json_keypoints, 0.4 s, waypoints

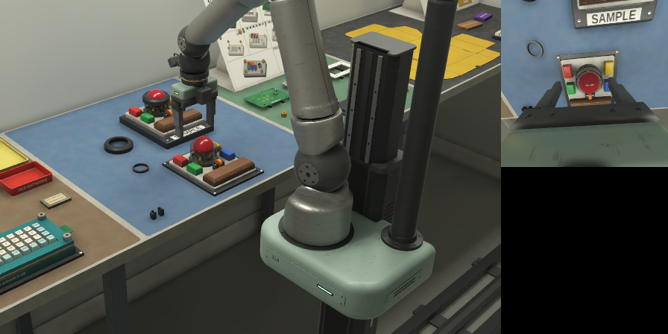R 31 -415 105, 0 0 -100, -100 0 0, 90. Base. Camera 1028 763 883, -62 -61 -50, -71 70 3
{"arm": {"points": [31.0, -414.3, 224.5, 85.8, -414.8, 104.5, -23.9, -414.6, 104.5]}, "base": [0.0, 0.0, 0.000]}

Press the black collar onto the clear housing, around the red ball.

{"arm": {"points": [104.1, -559.1, 199.0, 158.9, -559.6, 79.0, 49.2, -559.5, 79.0]}, "base": [0.1, 0.0, 0.000]}
